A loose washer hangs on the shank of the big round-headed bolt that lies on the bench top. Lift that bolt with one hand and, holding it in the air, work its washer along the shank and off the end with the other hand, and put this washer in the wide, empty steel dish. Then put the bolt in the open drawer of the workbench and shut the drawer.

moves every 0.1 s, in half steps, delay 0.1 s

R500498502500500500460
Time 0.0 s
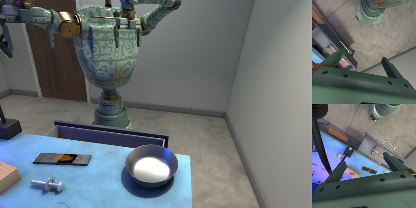C525 R393533417500600500580500561110e334496455 L468538487501600500580500560110e522480534

R506498498498498500460 L504498500
R518496489496494502460e516496490 L512496500
R537492479494488504460e535490477 L526494499
R559486466492482506461e555482468 L542492497
R577484458488476506500e571472466 L550488495
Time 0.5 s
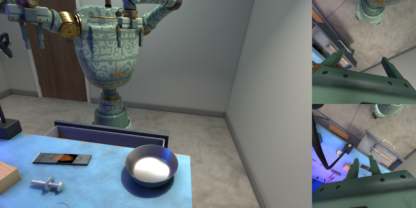C525 R398532413498600497576504565020e338494453 L471538486501600500580500560110e524480535

R585484451486472506500e581470468 L552488494
R587482449484470506500e585472471 L548488495
R589482449484470506500 L546490495
R591482449484470506500 L542490495
R591484449484472506500 L536490495
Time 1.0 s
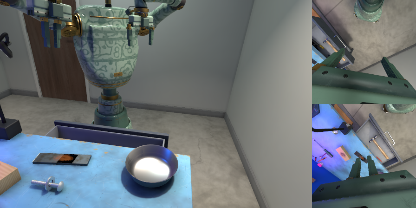C525 R421528400494599485556516581020e360487445 L484535484500600500580500560110e529479541

R588484447484472506500 L532492497
R588484447484470506500 L526494499
R590484447484470506500 L522494499
R591484449484470506500 L518494497
R587484449484472506500 L514496498
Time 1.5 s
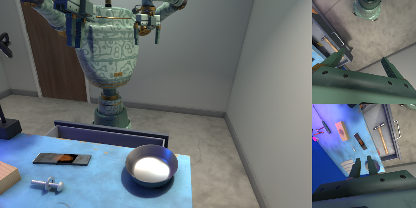C525 R442525388493596473534528590020e386487441 L491533484501600500580500560110e531478544

R581484452484472506500 L508498500
R565486462486478504500 L504498502
R545490475488484502500 L502498502
R524492485
hold
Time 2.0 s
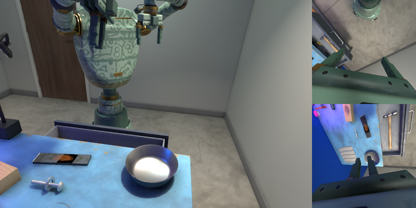C525 R462523377496592461512539591020e412491446 L494533483501600500580499560110e532478544

R500494498498500500500
hold
hold
hold
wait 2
R498498502
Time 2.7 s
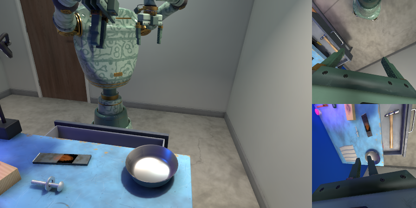C525 R462522377496592460512540591020e414491447 L494533483501600500580499560110e532478545

hold
L498498502
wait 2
L500500500
R500506500e500508498 L500506500e502508500
R500516500e498520492 L500514500e504516498
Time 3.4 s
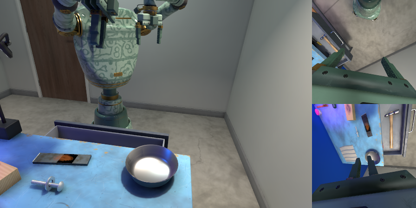C525 R462522377496592460512540591020e414491447 L494533483501600500580499560110e532478545

R500526500e494534486 L500524500e506526498
R500534498e491544482 L500532500e508534496
R500544498e489554478 L500542500e510542494
R500550500e487558476 L500548500e512546492
R498556500502500502500e485560476 L500554500e514550492
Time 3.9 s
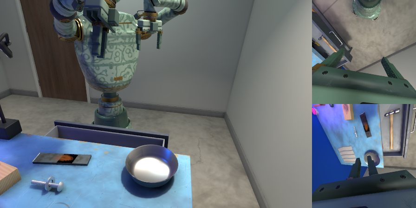C525 R462528377496592460512540591020e412500443 L494539483501600500580499560110e533486543

R500552500e487556478 L500552500500500502500e514548492
R500542502e489550480 L500542500e512544492
R500538502e489548482 L500538502e510540492
R498538500e491546482 L500538502e510540492
R500538500e491546482 L500538502e510540492
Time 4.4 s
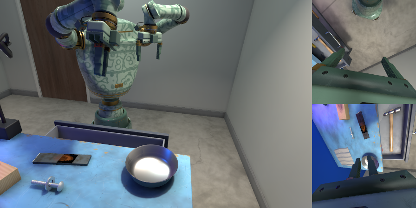C525 R462543376495592461512540591020e409515438 L494553483500600500580500560110e537498541

R500540500e491548482 L500540500e510544490
R500544502e491550480 L500544500e512546488
R500544502e491548482 L500542500e512544488
R500536500e494540484 L498534502e510536490
R500532500e496536486 L498532502502500500500e508534492
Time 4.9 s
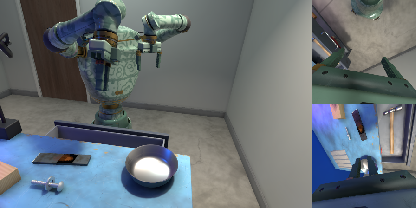C525 R463554376495592461512539591020e406527433 L494564483500600500580500560110e540509539

R498536500e494540484 L500538502e510540490
R500540500e491542482 L500540500e512542490
R500542502e491544482 L500540500e514546490
R498544502e491548480 L500544502e516550488
R500544502e491548480 L500544502e516548488
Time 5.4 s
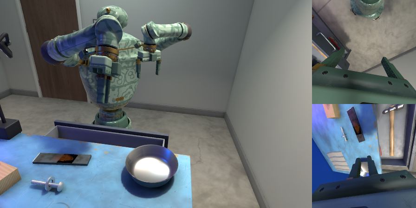C525 R463564376495592461512540591020e404538428 L494574483500600501580500560110e542520536

R500544500e491546482 L500546502e514548488
R498542502e491544482 L498544502e514548486
R498542502e491544482 L498544502e514548486
R498544502e491542482 L498544502e514548486
R498544502e491542482 L498544502e516550484
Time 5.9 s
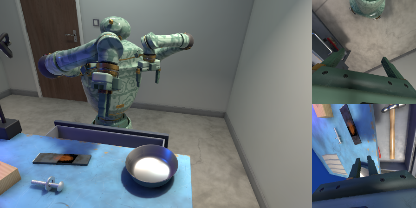C525 R463576376495592461512539591020e402550423 L494587483500600501580500560110e546533532

R498538502e492538484 L500538502e514546486
R498528502e494532486 L498530504498500498500e512542486
R498518504e494520490 L498522504e508530488
R498508504500500498500 L498512502e504516494
R498498504498500498500 L498502504e502504500
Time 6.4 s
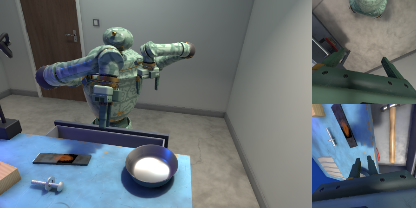C525 R462586376495592461512539591020e400559420 L494596483501600500580500561110e549544529

hold
hold
hold
hold
R490502490 L498500500
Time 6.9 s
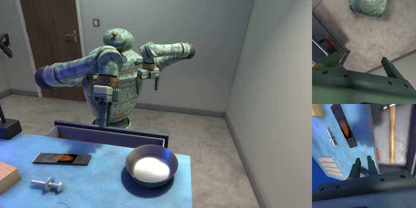C525 R462585377496592460512540591020e399560419 L494596483501600500580500560110e550545529

R479504475
R463506451
R448508436
R440510424
R436512418500498500500
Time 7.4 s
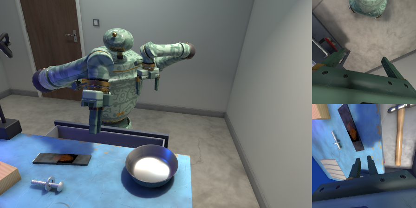C525 R455587367496592460512540591020e396563418 L494596483501600500580500560110e549545529

R433514414
R433514414500500498500
R438516420
R446518428
R460518445
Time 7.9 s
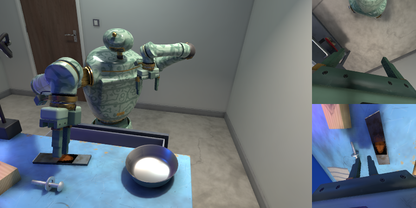C525 R440590347497592462512539591020e396567417 L493596483501600500580500560110e549545529

R475512465
R487504482498500500500
hold
hold
R500498502500500500500
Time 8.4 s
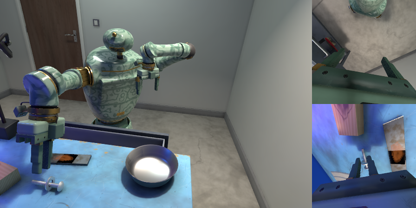C525 R432594337497592461512539591020e400568417 L493596483501600500580500560110e549545529

hold
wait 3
R498504498
R496512496500500498500
R494522492
R492530490500500498500
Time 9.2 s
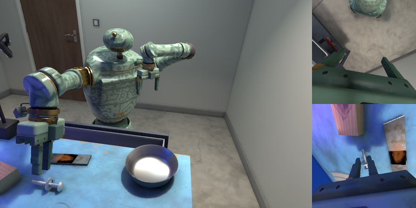C525 R432594336497592461512539591020e400568417 L494596483501600500580500560110e549545529

R494532490
R496528490500500498500
R498520492
R500510496
R502504498
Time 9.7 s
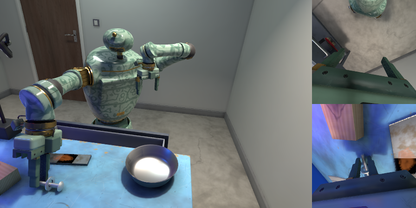C525 R430602333499592462513538592021e400572417 L494596483501600500580500560110e549545529

hold
hold
R500504498500500500480 L500500500500500500460
L500500500500500500460
L500500500500500500460
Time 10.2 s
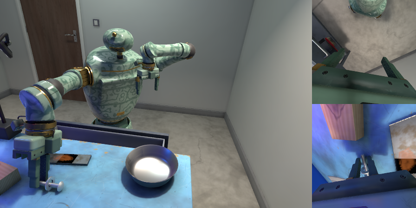C525 R430602333499592462513538592017e401571417 L493596484501600500580500560106e549545529

R500502500 L500498500500500500473
hold
hold
R500500500 L502500500
R498494502 L512496494496500502500
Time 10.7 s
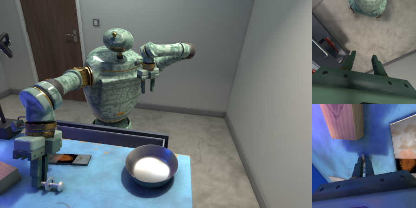C525 R431603333499592462513538592009e400572417 L494596483500600500580500560048e550545529

R500482504 L526492485492498506500
R506462514498498500500e488480504 L547486475488496512500
R515448526494494500500 L567482464482494517500
R531446539492490500500 L579478456479492521500
R552450550490488500500 L583476452477490521500
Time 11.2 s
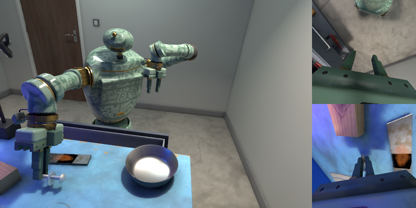C525 R432596336499592460511540591009e398569417 L503594478493599491578511562048e556548535

R568458558488488500500 L582476448475490523500
R578468564490490500500 L578476446475490523500
R584476568492490500500 L572478446475490523500
R584482568492492500500 L568478444473490525500
R584484568494492500500 L562480444473490525500
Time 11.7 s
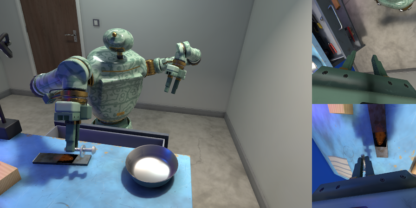C525 R450587350503587451502549587009e395567417 L524588464474592469567540563048e564558545

R586486567494492498500 L556480444473490525500
R586486567494492498500 L548480445473490523500
R586488567494494500500 L542482445473490523500
R586488567494494500500e552474512 L536482443473490525500
R586490565496494498500e556476514 L530484443473488525500
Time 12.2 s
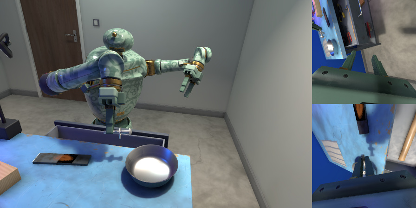C525 R470584366506584447497554584009e405564418 L537584450460576448552565556048e567568546

R584490566496494498500 L522486445473488525500
R584494566496496500500 L516488445473490525500
R586492567494496498500 L512488446475490525500
R586492565496494498500 L506488446475490525500
R584492566496494498500 L498490446473490525500
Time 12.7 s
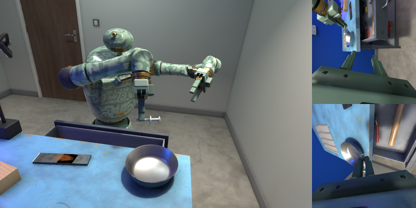C525 R495582385509582443493558581009e421559424 L545580434451549428527587540048e567579541

R584494566496496498500 L494492448473490525500
R580494562496496498500 L491494450475490523500
R574494558496496498500 L487494454477490521500
R555494544496496498500 L487496466482492517500
R535496529 L491496478488494510500
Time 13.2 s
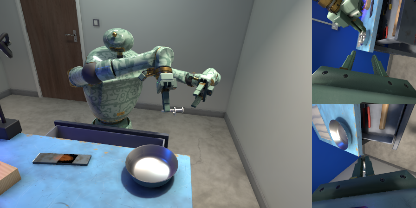C525 R516581401512580441490560579009e440557434 L543578420450520416505598520048e564591534

R514496514 L496498490494498504500
R504498506
L498498502
hold
hold
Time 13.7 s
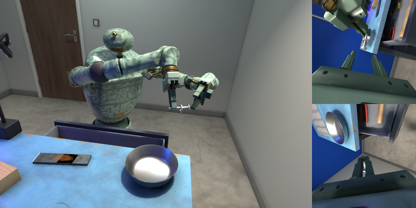C525 R521580405513579440490561579009e444557438 L542578417451513414500599515048e562595532

hold
hold
hold
hold
L494498496
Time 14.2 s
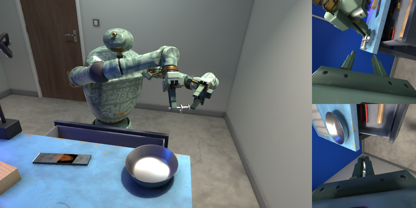C525 R521581405513579440490561579009e444557438 L542578417451513414500599515048e562595533

L490500488
L483502476500498498500
L479504471
L477504465
L477504465500500498500
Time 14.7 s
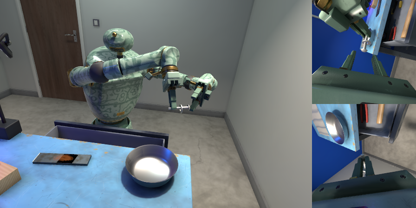C525 R521581405513579440490561579009e444557438 L540578414452514413501599515048e560594529

L479504469
L483502474
L489500482
L494500490
L496500496
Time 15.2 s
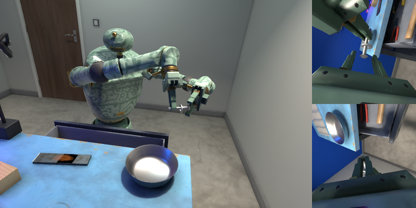C525 R521580405513579440490561579009e444557438 L535580405452514413502599515048e556593522

L498498500
hold
hold
hold
hold
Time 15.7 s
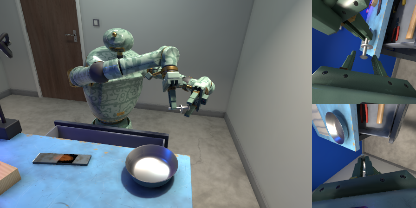C525 R521580405513579440490561579009e444557438 L534580404452514413502599515048e555593521

hold
hold
L498498502500498500460
L498498502500498500460
L500498502500500500466
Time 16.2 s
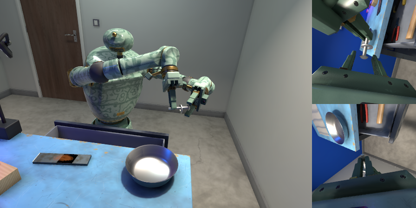C525 R521581405513579440490561579009e444557438 L534580404452514413502599515047e555593521

hold
hold
hold
hold
R498496502498500500540
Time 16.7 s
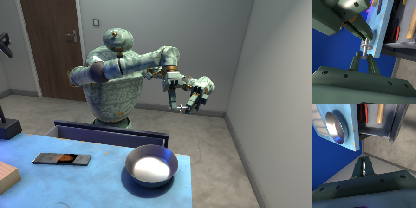C525 R521581405513579440490561579009e444557438 L534580404452514413501599515023e555593521

R498498502500500500540
R498498502500500500540
R498498500500500500511
hold
R500498502
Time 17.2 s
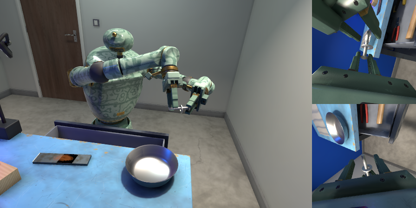C525 R521580405513579440489561579058e444557438 L534580404453514413501599515023e555593521

hold
R500498504498496496500 L498498500500502500500
R498496504496492490500 L498498500502504500500
R496494504496488484500 L496498500504504502500
R496494506493482478500 L496498500506506502500
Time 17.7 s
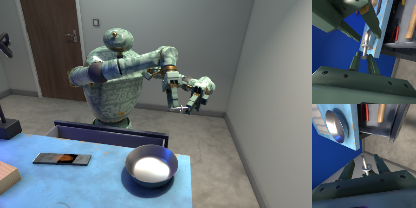C525 R521580405517578439489563577058e442557436 L534580404451515414502599516023e555593521

R496494508491478474500 L498498500506508502500
R494494506491478472500 L498498498508510502500
R496496506491478472500 L498498500508508502500
R496498504489478474500 L496498500508508502500
R498502502489476474500 L498500500508510502500
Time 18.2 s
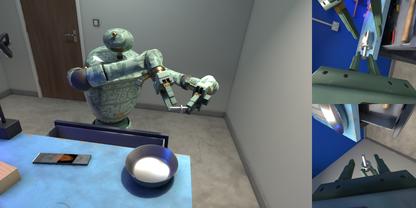C525 R520579407544566440491570571058e428563425 L534580404445519418501597522023e553590517

R500504500489476472500 L498498500508510502500
R502506498487476472500 L496500498508508502500
R504504498487478474500 L498498500508508502500
R506504498487478476500 L498500500506508502500
R506504498489480478500 L498498500506508500500
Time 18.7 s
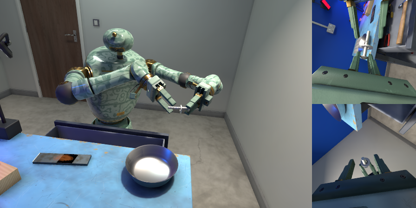C525 R521580407570546446495579561058e415575418 L534581403439524425502595530023e549585512

R504502500491486482500 L496498500504506500500
R502498500496490488500 L498496502502504500500
R500498502
R500500502498498498500
hold
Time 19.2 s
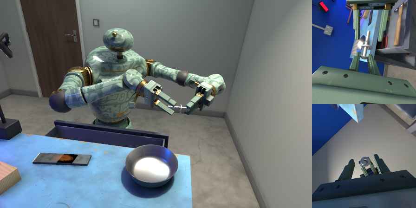C525 R522580406581533452499583556058e409583417 L534580403435527429503595532023e546581509

R498500500500500500500
R500498502
R504496502500504498500
R508496504500506496500
R516498504500508496500
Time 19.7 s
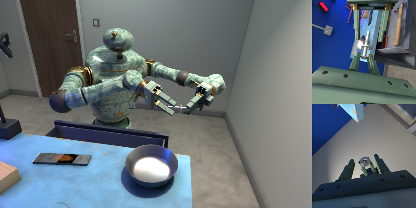C525 R522580406581532451500583555058e410583417 L534580403435527429503595532023e546581509

R522498503500508496500
R526498501500506496500
R526498501
R520498501
R510498502
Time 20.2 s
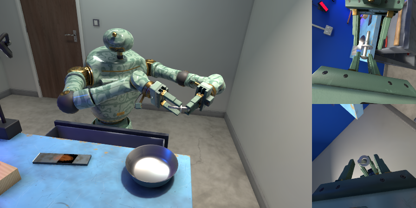C525 R528581406580530447506583555058e417584419 L534581403435527429503595533023e546581509

R504496502
hold
hold
hold
hold
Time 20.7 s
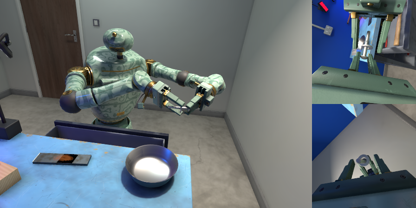C525 R530580406580529447506583555058e418584419 L534581403435527429503595532023e546581509

R500500500
hold
R502500500
R502498500
hold
hold
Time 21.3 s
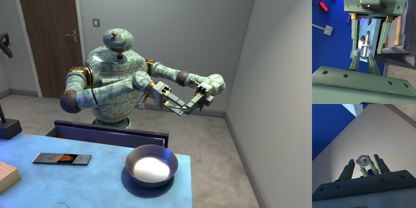C525 R530581406580529447506583555058e419584419 L534581403435527429503595532023e546581509

hold
R500498502500500500460
R500498502500500500460
R498498502500500500460
R498498502500500500490
R498496502500500500490
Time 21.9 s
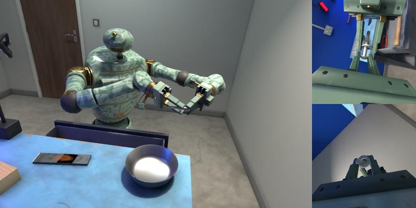C525 R530581406580530447506583555032e419584419 L534581403435527429503595532023e546581509

R496494502500500500490
R490494502e488490496
R480494505
R472494505
R468496505
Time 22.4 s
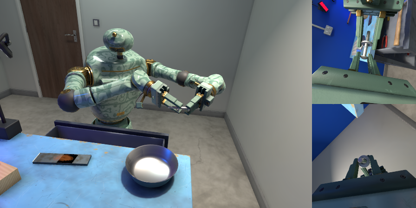C525 R528580407580530447506583555032e417583419 L534581403435527429503595532023e546581509

R464498503
R462498503
R462498503
R464498503498500502500
R466498501496498508500
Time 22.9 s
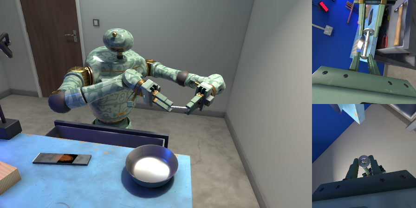C525 R518579407580530447506583555032e409583417 L534581403435527429503595532023e546581509

R470496497492494514500
R476496491491490522500 L494498498502498500500
R480496485487488528500 L486500492504496500500
R483496478485486532500 L469502479508492500500
R483496470485486532500 L447504464514486502500
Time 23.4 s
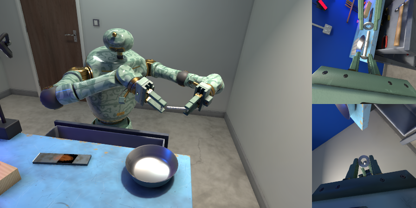C525 R512579405577539450486587547032e402579416 L532581402437528428502594535023e546581509

R483496462485486532500 L431506454516482502500
R485498456485486532500 L426506450518480501500
R491498454485484532500 L431504456516484502500
R494500446483484533500 L439502468512490502500
R488502440483486533500 L473502483506492502500
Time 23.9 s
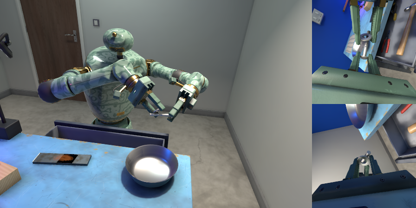C525 R508579393569555454455583531032e401572417 L516583390447538424495588547023e538578503

R488498440483486533500 L488500496
R488498438483486533500
R488500434483486533500 L500500504502502498500
R490502436483486533500
R490502436483486535500
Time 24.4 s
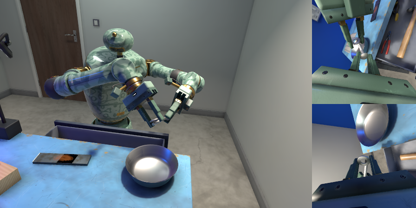C525 R506580378558566453431571514032e407569418 L514583389449539423493587549021e535577501

R490504440483486535500 L498496502
R490504442483486533500
R490504446481486533500
R493502450481486533500
R493504456483486533500
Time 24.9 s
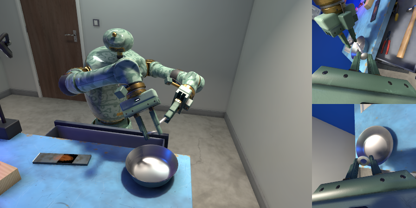C525 R503582362543575450412547495032e419565421 L513583389449539424494587549020e535577501

R493504464483486533500
R493504470483488533500
R495504478483488531500
R496502484485488526500
R498500490489492518500
